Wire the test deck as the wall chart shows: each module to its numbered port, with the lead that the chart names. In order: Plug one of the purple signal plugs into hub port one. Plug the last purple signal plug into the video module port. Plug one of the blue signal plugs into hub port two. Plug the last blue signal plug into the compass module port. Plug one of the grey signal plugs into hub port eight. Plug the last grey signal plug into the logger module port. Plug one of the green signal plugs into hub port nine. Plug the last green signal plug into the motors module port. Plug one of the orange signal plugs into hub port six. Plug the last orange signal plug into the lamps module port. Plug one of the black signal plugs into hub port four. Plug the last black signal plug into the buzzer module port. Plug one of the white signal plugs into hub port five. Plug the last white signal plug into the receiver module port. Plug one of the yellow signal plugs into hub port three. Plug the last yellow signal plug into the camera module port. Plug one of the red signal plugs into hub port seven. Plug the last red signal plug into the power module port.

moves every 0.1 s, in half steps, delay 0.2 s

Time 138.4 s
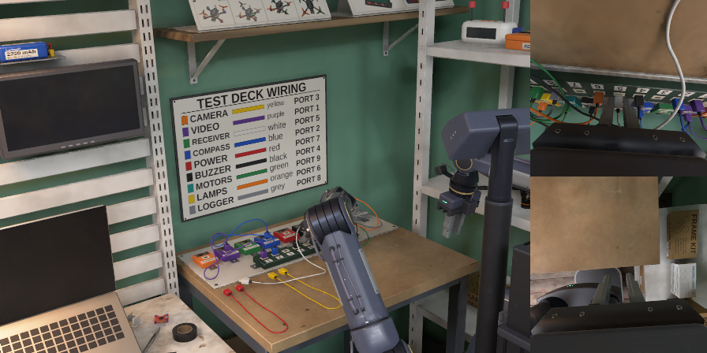C519 R617677635489598517584500554027e683633577 L522697680463572559415500447015e530636571

L500526500
L500522500
hold
hold
L500512500
L500502500495500497511
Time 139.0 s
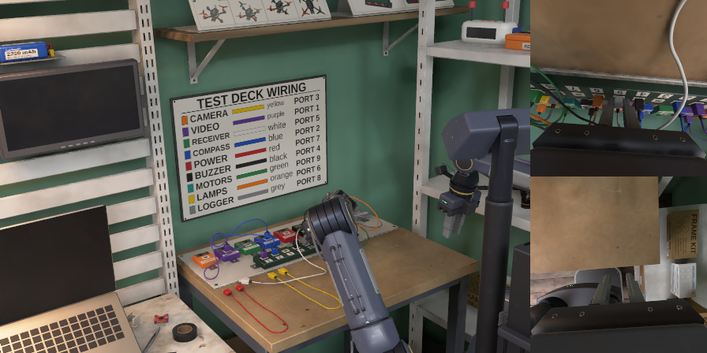C519 R617677635489598517584500554027e683633577 L522698680463571560415500447015e530637571

L501500498
hold
L501500498498500499500
L499496497
L504488491
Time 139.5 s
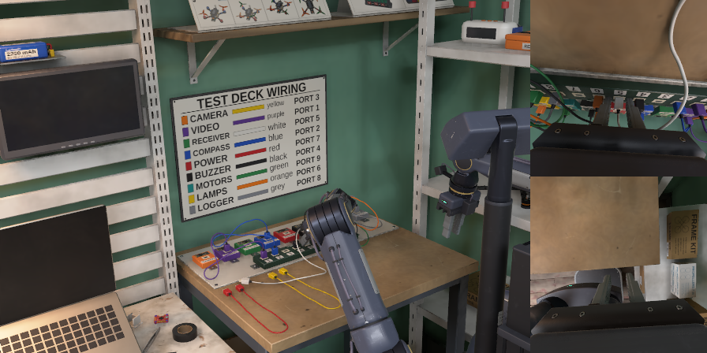C519 R617677636489598517584500554027e683633577 L522699680464573558415500447026e530637571

L508476484
L516454477501498498500
L516434472503492495500
L511418473513470485500
L502416475523446470500
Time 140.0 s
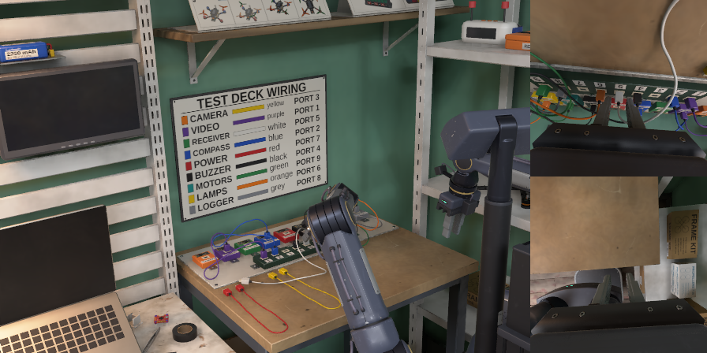C519 R617677636489598517584500554027e683633577 L524690676464573558416502445026e531634567

L482426466534424457500
L460444452538414451500
L441464441544410450500
L436478438545410451500
L433486435549410453500
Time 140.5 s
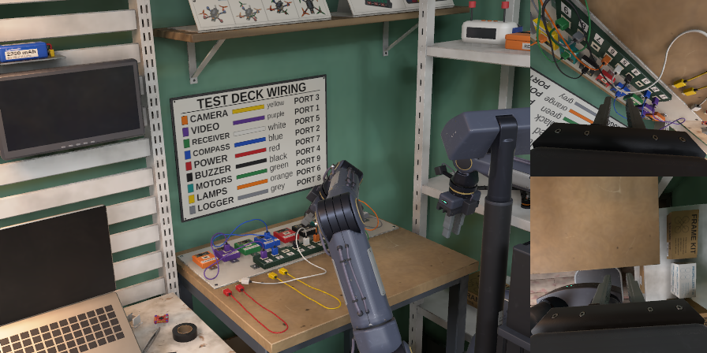C519 R617677636489598517584500554027e683633577 L518674667455572552472544415026e534629558

L433490435550408454500
L434496436550412459500
L434500436551412460500
L432502437556410460500
L433504438556412463500
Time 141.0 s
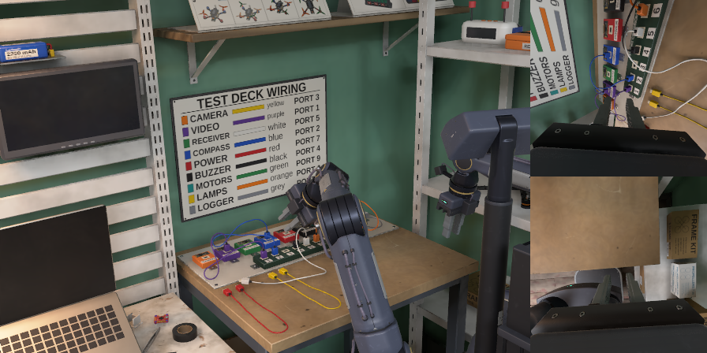C519 R617677636489598517584500554027e683633577 L501672651444571544553571454026e533626547

L435510439558412464500
L435518439560410465500
L444538448562412469500
L454556457563412470500
L475566473564412473500
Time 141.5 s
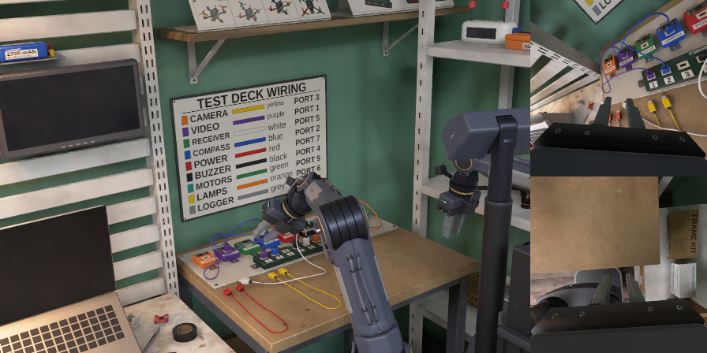C519 R617677635489598517584500554027e683633577 L484677636436569533575550543026e533625540

L491564489564414476500
L499550497554428481500
L501530498539450488500
L501512498522472493500
hold
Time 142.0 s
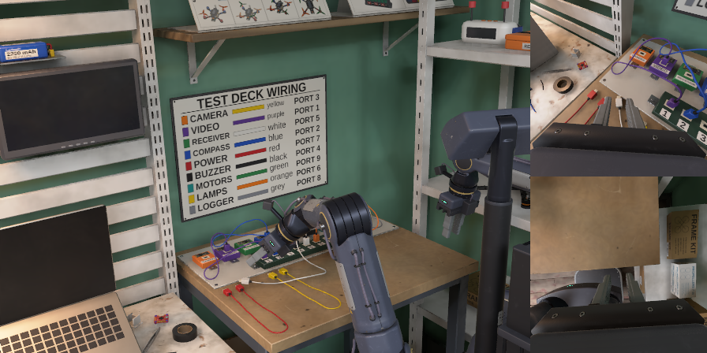C519 R617677636489598517584500554027e683633577 L481691633430568522533504594026e536625547

hold
hold
L483522503499502494500
L468546508496502488500
L468566505496502488500
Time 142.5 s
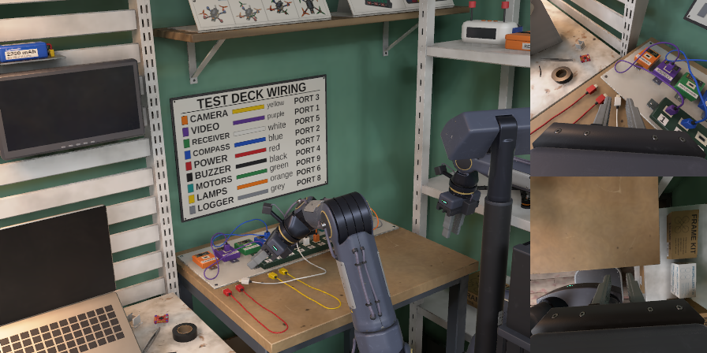C519 R617677635489598517584500554027e683633577 L480692633431569521529500596026e536626548

L484564502497502493500
L497542498
L501512498
L501500498
L501498498501500498474
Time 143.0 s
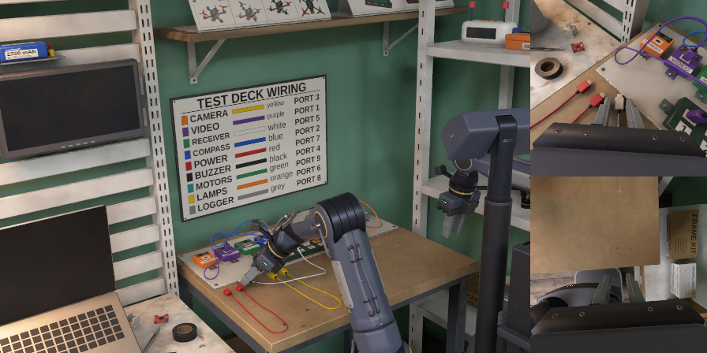C519 R617677636489598517584500554027e683633577 L476705634435573520530500595026e533628554

hold
L501498498500500500500
hold
hold
hold
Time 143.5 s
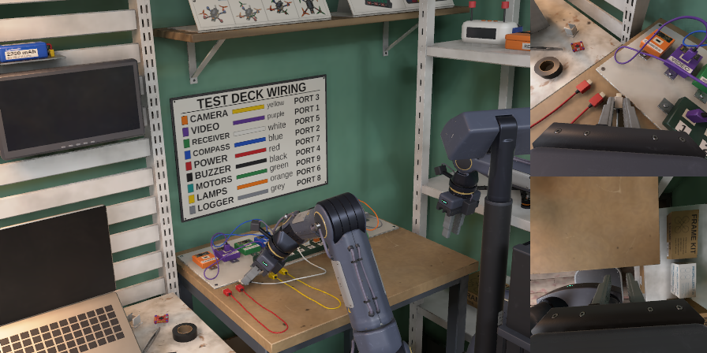C519 R617677636489598517584500554027e683633577 L476705634435574520530500595015e533628554

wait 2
L501484498
L501462498500502500500
L502430501493512503500
L507404504484526506500
L518394517465550513500
L531392528451574520500
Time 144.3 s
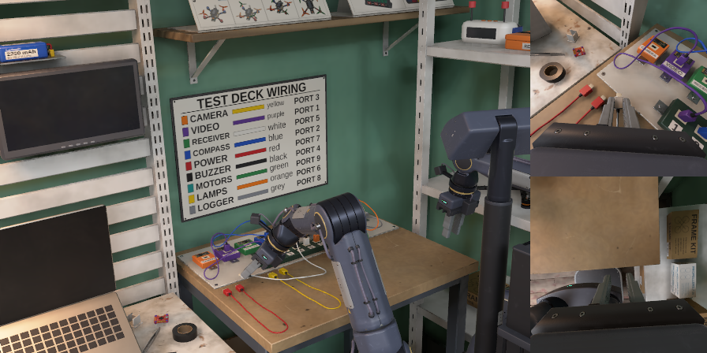C519 R617677636489598517584500554027e683633577 L476695634436574521535504593015e533626549

L542396541443588524500
L548400547442592529500
L546408553443590531500
L542408562442592533500
L527414574443592534500
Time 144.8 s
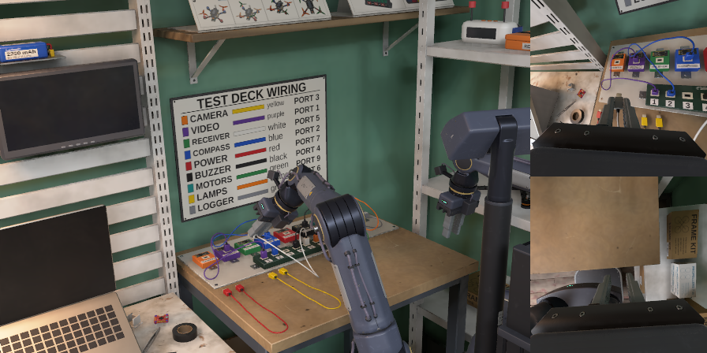C519 R617677635489598517584500554027e683633577 L486669644440573531578547541015e532627549

L510424582447590536500
L490444580455582535500
L473462576460574534500
L461480572463570533500
L455510574461576536500
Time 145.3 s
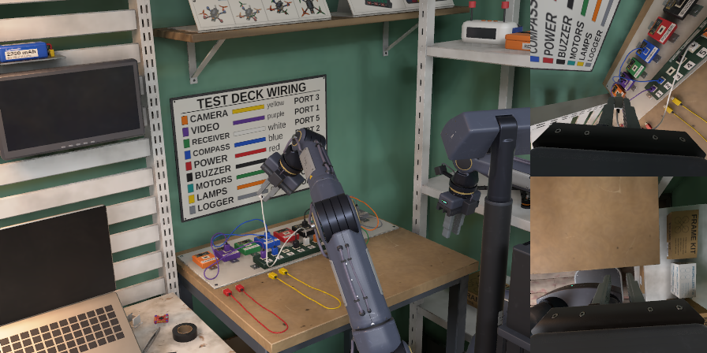C519 R617677636489598517584500554027e683633577 L489650663447574541559567455015e531635568

L455540571459582540500
L465564549462576539500
L479578527466572540500
L492586509468574541500
L496604502463582545500
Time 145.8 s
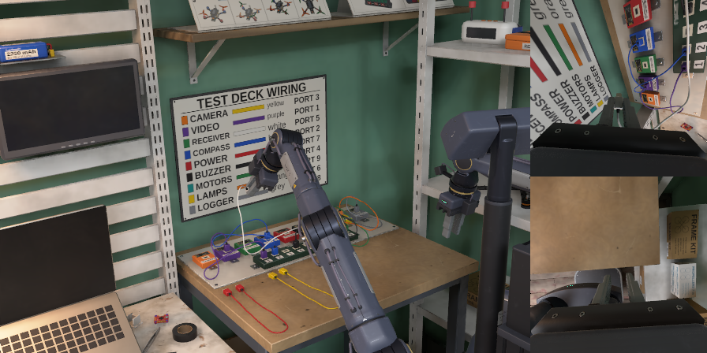C519 R617677636489598517584500554027e683633577 L479659679453574549494552415015e525645579

L498610503461588546500
L494600508465586549500
L491574513473568540500
L489546517483542525500
L490522515492520512500
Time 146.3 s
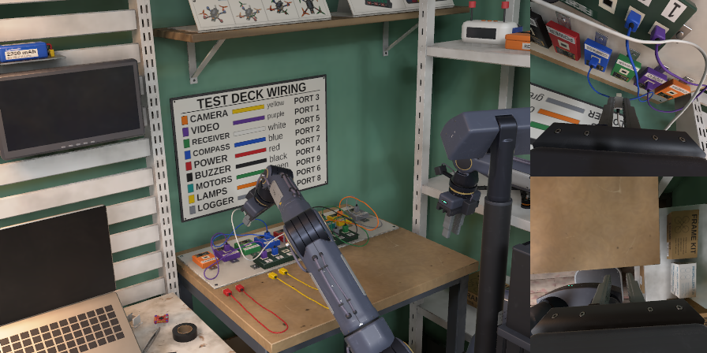C519 R617677635489598517584500554027e683633577 L478684682462573557423509436015e515645572

L494506506
hold
hold
hold
hold
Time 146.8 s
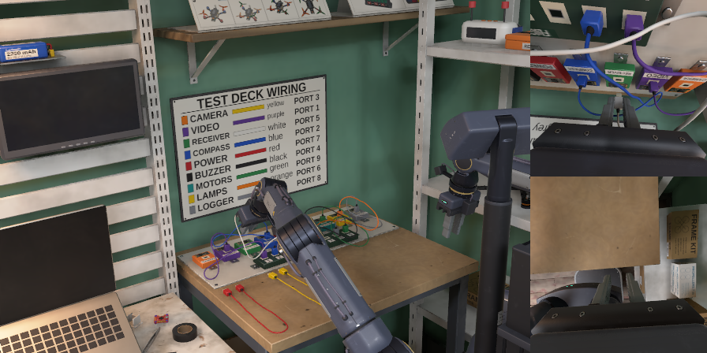C519 R617677635489598517584500554027e683633577 L476688684464573558415500447015e513647573

L506512499
L508524498
L507532497
L502528497
L501524498
L501518498
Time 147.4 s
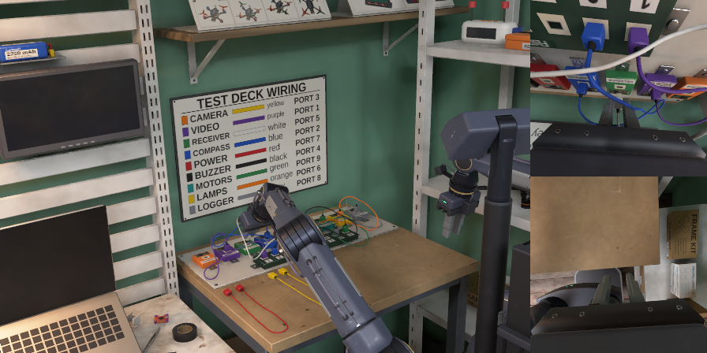C519 R617677636489598517584500554027e683633577 L477694684463573558415500447015e513647573

L501514498
L499516497
L501522498
L501526498
L501530498
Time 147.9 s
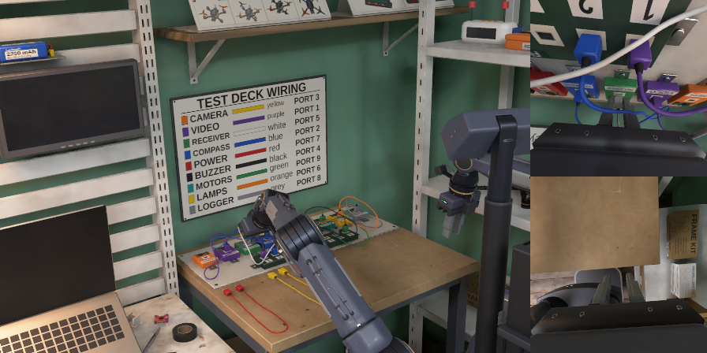C519 R617677635489598517584500554027e683633577 L477697684463572559415500447015e513647573

L501528498
L501522498
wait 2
L501512498
L501502498495500497511
hold
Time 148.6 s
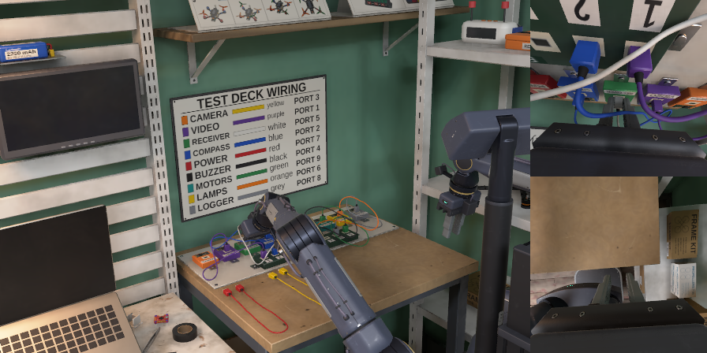C519 R617677635489598517584500554027e683633577 L477698684462571559415500447015e512647573

L501500498
hold
L502494497
L506488492
L510476485
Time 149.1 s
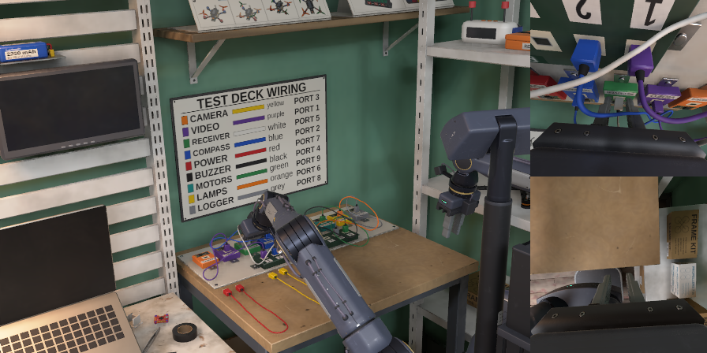C519 R617677636489598517584500554027e683633577 L477699684463573558415500447026e512648573

L514452476502498497500
L516432472506490492500
L514414476516468477500
L512412482527446460500
L517414475537430448500
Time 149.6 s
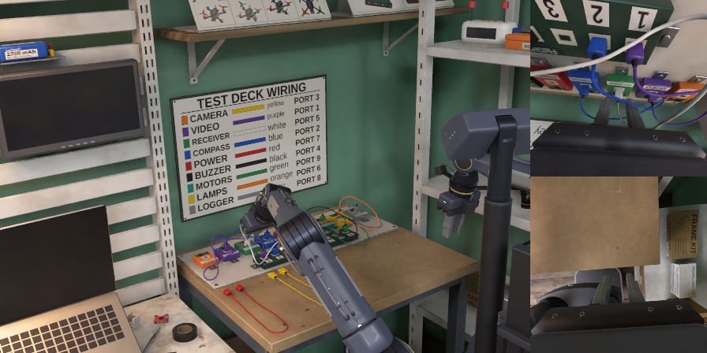C519 R617677635489598517584500554027e683633577 L480688680464573558418505443026e515642568

L526424462540424445500
L537440445542420441500
L546458432543420440500
L551478424543420440500
L555488422544420438500
